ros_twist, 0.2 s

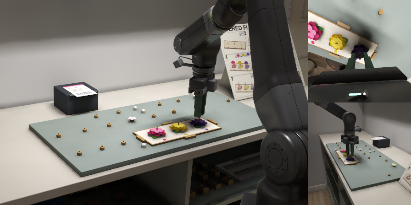R 349 -406 68, 0 0 -100, -15 -99 0, 25. Base. Camera 119 992 597, 25 -91 -34, -96 -28 5

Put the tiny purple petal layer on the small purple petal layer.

twist: {linear: {x: -0.003, y: 0.000, z: -0.023}, angular: {x: 0.00, y: 0.00, z: 0.05}}
gripper: {position: 0.022}
cmd_vel: {linear: {x: 0.000, y: 0.000}, angular: {z: 0.00}}
